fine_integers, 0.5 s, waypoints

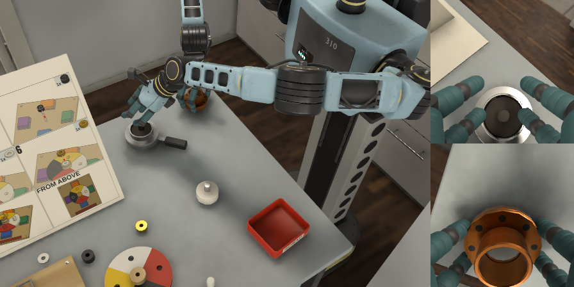R 342 -237 27, 0 0 -100, 89 46 0, 59, tips 19 -37 130, 19 38 131, -19 39 131, -19 -37 131. L 547 -206 107, 47 -44 -77, -69 -73 -1, 34, tips 18 25 131, 19 -25 131, -19 -25 131, -19 25 131. Camera 796 586 945, -35 -54 -77, -85 52 2
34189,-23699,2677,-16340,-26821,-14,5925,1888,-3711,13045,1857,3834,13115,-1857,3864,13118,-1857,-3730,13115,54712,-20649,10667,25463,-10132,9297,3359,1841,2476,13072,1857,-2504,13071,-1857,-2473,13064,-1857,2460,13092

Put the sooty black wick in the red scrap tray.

34196,-23705,2711,-16339,-26821,-15,4427,1872,-681,12206,1957,-761,11319,-1757,-836,11321,-1757,770,11415,54580,-20643,6748,25460,-10121,9309,3035,1848,2358,13080,1857,-2333,13067,-1857,-2316,13049,-1857,2358,13081
